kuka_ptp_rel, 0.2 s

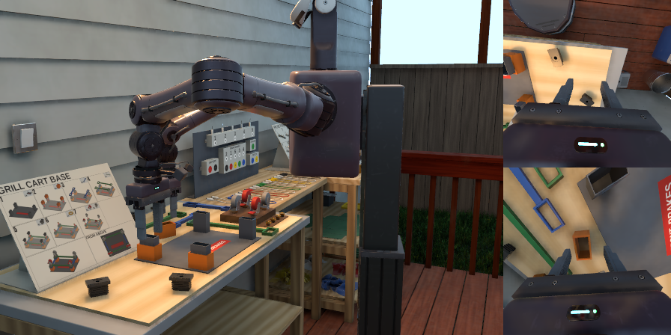R joints 97 25 -125 67 -62 18 83, 589 -219 96, -1 0 -100, -78 62 1, 62. L joints 117 62 -124 112 -77 8 123, 438 304 195, 0 0 -100, 25 97 0, 52. Torso joints 799. Base. Camera -34 1440 564, 19 -97 -18, -98 -19 0

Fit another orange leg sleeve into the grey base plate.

R: PTP_REL {A1 -1.88, A2 -1.75, A3 -0.53, A4 -4.02, A5 0.93, A6 0.94, A7 -1.37}
L: PTP_REL {A1 0.03, A2 0.05, A3 0.01, A4 0.10, A5 -0.02, A6 -0.03, A7 0.05}
